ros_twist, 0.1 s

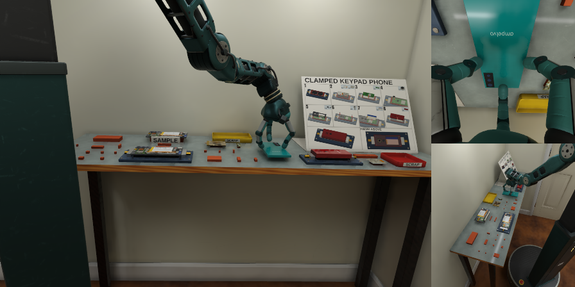R 613 45 38, 11 13 -98, -38 92 8, 63, tips 0 -46 152, 39 23 152, -25 14 149. Base. Camera -163 -530 296, 64 72 -28, 75 -66 3

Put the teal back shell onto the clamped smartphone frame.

twist: {linear: {x: -0.022, y: 0.014, z: 0.081}, angular: {x: 0.00, y: -0.01, z: 0.08}}
gripper: {position: 0.049}
thumb: {thumb_x: 0.000, thumb_y: 0.000, thumb_z: 0.000}
index: {index_x: 0.000, index_y: 0.000, index_z: 0.000}
middle: {middle_x: 0.000, middle_y: 0.000, middle_z: 0.000}
cmd_vel: {linear: {x: 0.000, y: 0.000}, angular: {z: 0.00}}
